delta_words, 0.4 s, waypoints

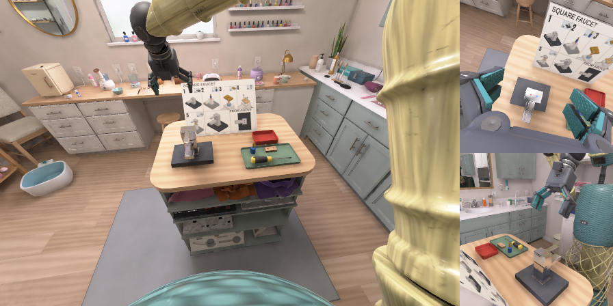R -219 222 638, -7 87 49, 99 0 14, 112. Base. Camera 563, -1 65 76, 100 2 0

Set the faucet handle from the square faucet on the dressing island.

R down 96 B500500500
